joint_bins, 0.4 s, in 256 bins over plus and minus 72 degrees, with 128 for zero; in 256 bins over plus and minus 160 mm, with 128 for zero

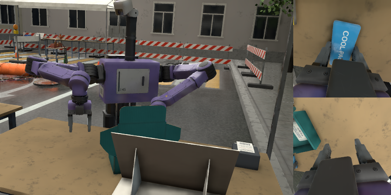R joints 132 72 48 113 -47 -103 76, 451 -344 957, 0 0 -100, -15 -99 0, 67. L joints 107 27 53 124 -75 -67 81, 343 74 800, 0 0 -100, -52 -86 0, 58. Torso joints 715. Base. Camera 1536 -476 1388, -90 36 -25, 36 93 6

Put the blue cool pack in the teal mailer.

128 128 128 128 128 128 128 181 141 132 135 131 148 120 126 141 127 128 128 128
